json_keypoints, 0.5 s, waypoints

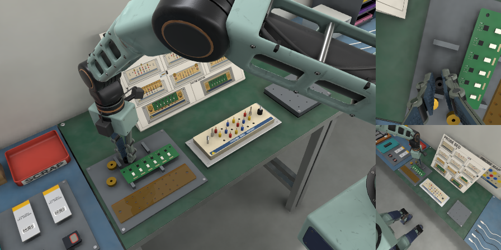R 545 314 30, 0 -1 -100, -83 -55 1, 14. Base. Camera -8 411 690, 61 -32 -72, -51 -86 -5
{"arm": {"points": [545.2, 314.7, 149.6, 559.1, 323.3, 29.5, 530.5, 304.4, 29.8]}, "base": [0.0, 0.0, 0.000]}

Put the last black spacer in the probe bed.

{"arm": {"points": [534.7, 288.2, 211.5, 542.8, 293.9, 91.5, 526.9, 281.8, 91.5]}, "base": [-0.1, 0.0, 0.000]}
